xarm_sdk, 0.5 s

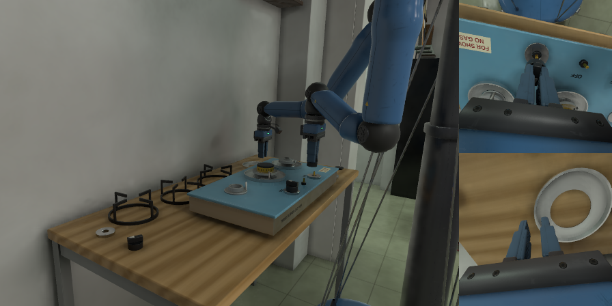R 546 -401 48, 0 0 -100, 21 98 0, 21. L 268 -37 139, 0 0 -100, 21 98 0, 11. Base. Camera 143 1095 394, 35 -91 -22, -93 -36 2
right.set_servo_cartesian([546.0, -400.7, 48.5, 179.9, 0.0, 168.1])
right.set_gripper_position(186)
left.set_servo_cartesian([268.3, -37.0, 138.6, -179.9, 0.1, 168.1])
left.set_gripper_position(96)
base.move(0.0, 0.0, 0.0)

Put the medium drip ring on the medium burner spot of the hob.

right.set_servo_cartesian([545.4, -398.9, 32.2, 179.9, 0.1, 168.1])
left.set_servo_cartesian([257.5, -34.6, 113.2, -179.8, 0.1, 168.1])
left.set_gripper_position(0)
